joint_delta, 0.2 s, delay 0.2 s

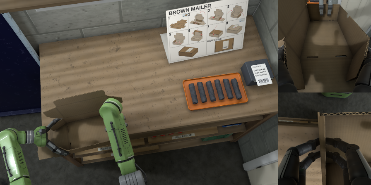R joints -9 3 63 41 51 -136 -36, 555 -124 856, 0 1 -100, -9 100 1, 3, tips 18 -12 142, 18 7 140, -18 7 141, -18 -12 142. L joints 18 6 55 22 104 -125 30, 547 122 850, 2 -88 -47, -100 -3 0, 126, tips 19 90 136, 18 -86 139, -18 -85 140, -18 86 139. Torso joints 673. Base. Camera 180 -190 2204, 37 -5 -93, -15 -99 -1

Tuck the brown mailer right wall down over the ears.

R500498514494509487507497t500521488i500473484m500475485r500534478 L500497503502500501502500t499500500i500499499m500500500r500501500
